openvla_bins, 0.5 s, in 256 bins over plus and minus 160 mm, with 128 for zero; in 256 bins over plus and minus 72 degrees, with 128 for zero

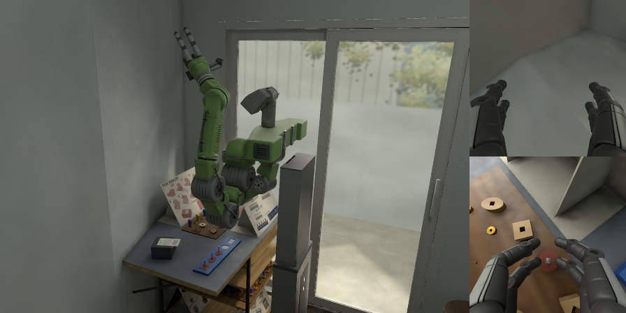R -73 402 2333, 47 73 50, 48 26 -84, 21, tips 18 -19 146, 18 19 147, -18 19 146, -18 -19 147. L -178 -401 1344, -46 -82 34, 7 35 93, 126, tips 18 74 147, 18 -74 147, -18 -74 147, -18 74 147. Base. Camera 1099, 2 -96 -28

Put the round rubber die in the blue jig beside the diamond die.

128 128 128 128 128 128 14 128 135 129 128 121 129 128 121 128 128 136 128 128 128 128 128 128 128 255 128 128 128 128 128 128 128 128 128 128 128 128 128 128 128
